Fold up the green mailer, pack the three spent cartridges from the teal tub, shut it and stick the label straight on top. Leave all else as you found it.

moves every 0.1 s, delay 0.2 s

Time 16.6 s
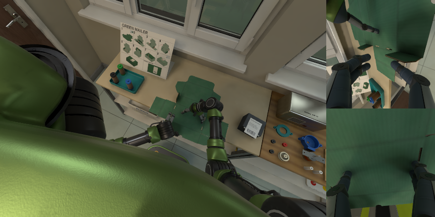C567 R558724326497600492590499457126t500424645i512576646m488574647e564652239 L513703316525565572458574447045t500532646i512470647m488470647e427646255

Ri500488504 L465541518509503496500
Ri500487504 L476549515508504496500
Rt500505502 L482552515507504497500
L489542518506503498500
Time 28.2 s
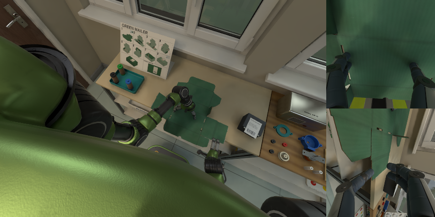C567 R586715280540550577505415553029t500476646i512522647m488522647e555638168 L544724332496600493590500457126t500576645i512426646m488426646e473653281

R498527501500499500500t500492499
R491534504i500507500m500507500
R478525511t500497500
R468504515499500500500 Lt500495502
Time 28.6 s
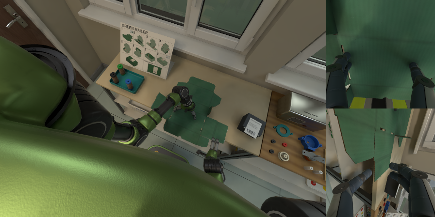C567 R586721280539550577505415553043t500469645i512529647m488529647e557639170 L545723332496600493590500457126t500575645i512426647m488426646e474653281

R469480515496500502500
R474463514493501503500
R474456516490502504500
R468461519488502504500
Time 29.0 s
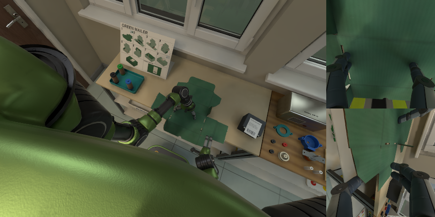C567 R576719285539553575506417555045t500468645i512530647m488530647e570641174 L544724332496600493590500457126t500575646i512425646m488426646e473653281

R460474523487502505500
R457491525487502505500
R458508524488502505500
R465521520489502504500t500501500 Li500511504
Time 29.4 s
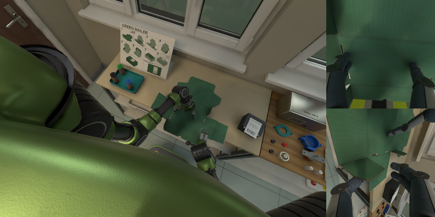C567 R565709291537564567511425566045t500468645i512530647m488530647e574646185 L544724332496600493590500457126t500575646i512425646m488426646e473653281

R475530514491502504500
R487523507
R501498499500500500500 Lt500496501
R514471491505499498500
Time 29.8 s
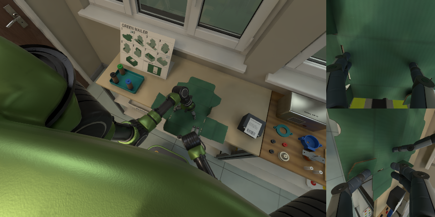C567 R557716296536572559515433572044t500469645i512530647m488530647e572650196 L545723331496600493590500457126t500575646i512426647m488426646e473653281

R526454485509498497500
R537453478511498496500t500498501
R550465473512498496500t500499500
R557484470512498495500
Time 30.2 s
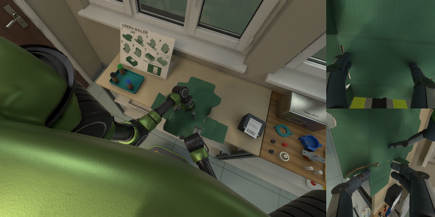C567 R561708293537569563513429569044t500469645i512530647m488530647e573649192 L544724331496600493590501457126t500575645i512426647m488426646e473653281

R557507472511498495500
R550525477510497495500 Lt500496502
R539540484509497496500
R530548490508497496500
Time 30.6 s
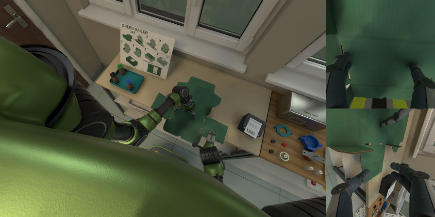C567 R578704285538559572509421560045t500468645i512530647m488530647e568641173 L544724332496600493590501457126t500575645i512425647m488426646e473653281

R524552495508497497500 Li500512503
R521547501507497497500
R519531513 Lt500495502
R517511523501498498500
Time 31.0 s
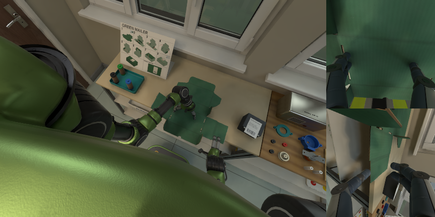C567 R589718282537550578503415553045t500468645i512530647m488530647e551639171 L544724332496600493590500457126t500575645i512426646m488426646e474653281

R513490527497496496500
R508476525493494493500 Li500512505m500500501
R500466520490491490500
R493461517487490487500
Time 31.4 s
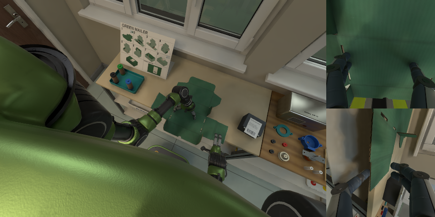C567 R594721289536549580497415553045t500468645i512530647m488530647e547644180 L544724331496600492590500457126t500575645i512426646m488426646e473653281

R485460515486488485500
R479461515485488484500 Lt500495503
R473464516485487484500
R469468516486487484500t500502500
